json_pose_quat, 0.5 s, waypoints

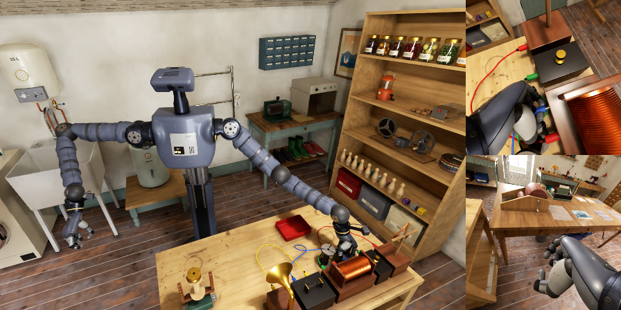R 436 -403 1002, 10 35 -93, 97 -26 1, 14, tips 17 26 106, 18 67 108, 6 44 74, -10 40 66, -21 39 60. L 490 682 889, 48 -30 -83, 36 -79 49, 0, tips 10 -37 104, 19 -58 108, 7 -44 66, -10 -41 58, -22 -41 52. Base. Camera 1118 235 1798, -86 -1 -50, 2 100 -4
{"right": {"position": [0.436, -0.403, 1.002], "rotation": [0.109, -0.779, -0.600, -0.148], "gripper": 0.014, "thumb": [0.017, 0.026, 0.106], "index": [0.018, 0.067, 0.108], "middle": [0.006, 0.044, 0.074], "ring": [-0.010, 0.040, 0.066], "little": [-0.021, 0.039, 0.060]}, "left": {"position": [0.490, 0.682, 0.889], "rotation": [0.215, 0.925, 0.239, 0.202], "gripper": 0.000, "thumb": [0.010, -0.037, 0.104], "index": [0.019, -0.058, 0.108], "middle": [0.007, -0.044, 0.066], "ring": [-0.010, -0.041, 0.058], "little": [-0.022, -0.041, 0.052]}, "base": [0.000, 0.000, 0.000]}

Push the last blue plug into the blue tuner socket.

{"right": {"position": [0.439, -0.401, 1.002], "rotation": [0.110, -0.779, -0.600, -0.146], "index": [0.017, 0.067, 0.108], "ring": [-0.010, 0.041, 0.067]}, "left": {"position": [0.493, 0.686, 0.889], "rotation": [0.217, 0.926, 0.232, 0.205], "gripper": 0.012, "thumb": [0.018, -0.028, 0.106], "index": [0.018, -0.066, 0.108], "middle": [0.006, -0.044, 0.074], "ring": [-0.010, -0.040, 0.064], "little": [-0.021, -0.039, 0.059]}, "base": [0.001, 0.000, -0.003]}
